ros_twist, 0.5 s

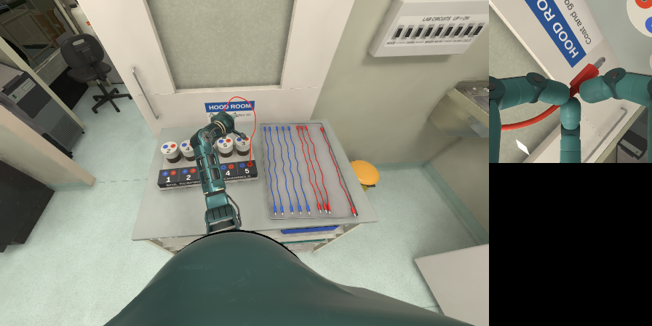R 730 -9 1103, 82 -5 -56, -20 90 -38, 8, tips 0 -10 136, 15 9 134, -8 5 137. Base. Head -8 54. Camera 102 -11 1650, 58 -8 -81, -14 -99 0

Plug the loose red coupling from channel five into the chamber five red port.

twist: {linear: {x: 0.036, y: -0.021, z: -0.134}, angular: {x: 0.13, y: -0.14, z: 0.01}}
gripper: {position: 0.000}
thumb: {thumb_x: 0.000, thumb_y: 0.000, thumb_z: 0.000}
index: {index_x: 0.000, index_y: 0.000, index_z: 0.000}
middle: {middle_x: 0.000, middle_y: 0.000, middle_z: 0.000}
cmd_vel: {linear: {x: 0.000, y: 0.000}, angular: {z: 0.000}}
head: {pan: 0.00, tilt: 0.00}
